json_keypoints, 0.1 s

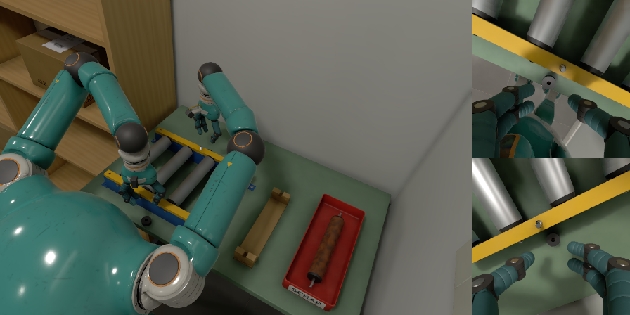R 597 7 110, -1 0 -100, 38 93 0, 41, tips 0 -29 145, 12 28 147, -12 28 146. L 268 5 109, 1 -1 -100, 40 -92 1, 41, tips 0 30 145, 12 -28 147, -12 -29 146. Base. Camera -118 -433 861, 64 29 -71, 49 -87 9
{"right": {"points": [598.1, 7.1, 229.6, 585.5, -20.7, 109.7, 608.3, 35.3, 109.6], "thumb": [0.0, -29.5, 145.2], "index": [11.5, 28.1, 146.6], "middle": [-11.5, 28.2, 146.4]}, "left": {"points": [267.1, 5.9, 229.2, 280.3, -22.8, 109.5, 256.2, 33.1, 108.9], "thumb": [0.0, 29.6, 145.2], "index": [11.5, -28.3, 146.9], "middle": [-11.5, -28.5, 146.5]}, "base": [0.0, 0.0, 0.000]}

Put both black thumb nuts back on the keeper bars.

{"right": {"points": [605.1, 7.3, 221.1, 601.2, -23.1, 101.1, 606.4, 37.3, 101.0], "thumb": [0.0, -29.6, 145.2], "index": [11.5, 28.0, 146.4], "middle": [-11.5, 28.0, 146.3]}, "left": {"points": [259.6, 6.1, 220.6, 263.5, -25.2, 100.9, 257.3, 35.3, 100.3], "thumb": [0.0, 29.6, 145.4], "index": [11.5, -27.7, 146.4], "middle": [-11.5, -28.7, 146.4]}}
